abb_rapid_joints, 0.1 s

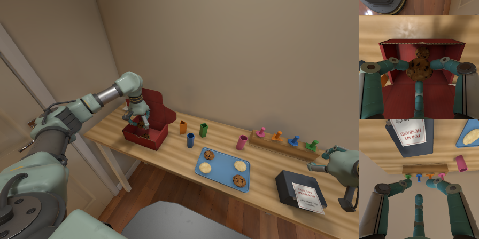R joints 58 60 -50 134 87 -116 44, 503 -300 222, 64 -6 -77, 46 83 32, 36, tips 0 -26 146, 22 13 147, -23 13 147. L joints 64 57 -58 86 118 -123 7, 515 420 124, 0 -1 -100, -50 87 -1, 48, tips 0 33 135, 28 -15 133, -28 -15 133. Torso joints 462. Base. Head 23 41. Camera 103 33 625, 69 29 -66, 39 -92 0
T_ROB_R: MoveAbsJ [57.8,59.7,-49.6,134.3,87.2,-115.9,43.9], vmax, fine, tool0;
T_ROB_R: g_MoveTo 35.9;
T_ROB_R: Set_thumb [0.0,-26.1,146.5];
T_ROB_R: Set_index [22.5,12.9,146.6];
T_ROB_R: Set_middle [-22.5,12.6,146.9];
T_ROB_L: MoveAbsJ [64.3,56.7,-57.6,86.0,118.0,-122.5,6.6], vmax, fine, tool0;
T_ROB_L: g_MoveTo 48.1;
T_ROB_L: Set_thumb [0.0,32.8,135.1];
T_ROB_L: Set_index [27.6,-15.3,133.2];
T_ROB_L: Set_middle [-27.7,-15.3,133.0];
Set_torso [461.8];
Set_base [0.0,0.0,0.0];
Set_head [23.0,41.2];

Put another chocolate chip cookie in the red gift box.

T_ROB_R: g_MoveTo 36.3;
T_ROB_R: Set_index [22.3,12.8,147.0];
T_ROB_R: Set_middle [-22.8,12.7,147.0];
T_ROB_L: MoveAbsJ [63.9,56.5,-57.4,85.4,117.5,-122.2,6.0], vmax, fine, tool0;
T_ROB_L: g_MoveTo 33.0;
T_ROB_L: Set_thumb [0.0,29.1,133.8];
T_ROB_L: Set_index [22.7,-13.1,131.2];
T_ROB_L: Set_middle [-22.0,-12.8,130.2];
Set_base [-0.1,-0.1,0.0];
